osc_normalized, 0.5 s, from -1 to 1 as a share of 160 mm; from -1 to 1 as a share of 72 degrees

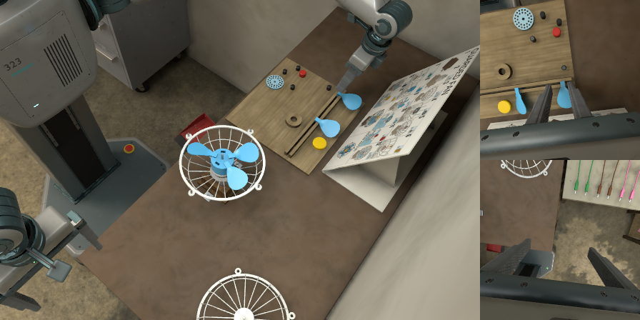R 508 -267 237, 0 0 -100, 0 -100 0, 128. L 624 583 86, -18 -1 -98, -1 100 -1, 35. Base. Camera 841 -210 952, -29 40 -87, 78 63 3

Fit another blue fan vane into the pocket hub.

[0.000, 0.000, 0.000, 0.000, 0.000, 0.000, -1.00, 0.006, 0.018, -0.006, -0.001, -0.004, 0.004, 0.45, 0.000, 0.000, 0.000]
